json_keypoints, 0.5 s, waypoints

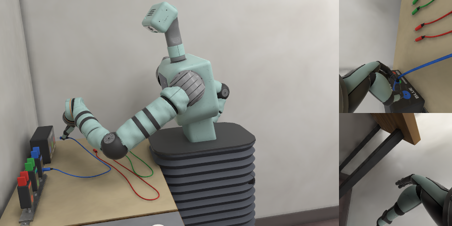R 64 -337 622, 31 -27 -91, 70 -58 41, 81, tips 13 -10 103, 18 89 104, 3 90 105. L 542 -72 895, 56 -9 -83, 15 99 -1, 1, tips 14 -29 90, 16 -48 92, 5 -37 53. Base. Camera 346 1390 1358, -17 -95 -26, -98 19 -5
{"right": {"points": [26.5, -304.3, 731.6, 29.1, -307.4, 601.6, 99.3, -366.1, 643.3], "thumb": [12.6, -10.4, 103.3], "index": [17.8, 89.0, 104.3], "middle": [3.4, 89.7, 105.3]}, "left": {"points": [475.4, -61.5, 994.2, 543.7, -61.7, 894.9, 540.4, -82.9, 895.1], "thumb": [14.0, -28.8, 90.4], "index": [15.7, -48.2, 92.1], "middle": [5.5, -37.4, 53.0]}, "base": [0.0, 0.0, 0.000]}

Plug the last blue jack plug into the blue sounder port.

{"right": {"thumb": [12.6, -10.3, 103.3], "middle": [3.4, 89.6, 105.3]}, "left": {"points": [491.7, -95.5, 997.8, 559.6, -84.9, 898.9, 559.7, -105.3, 898.9], "thumb": [15.7, -36.5, 86.7], "index": [17.0, -39.8, 87.3], "middle": [5.5, -37.0, 53.2]}}
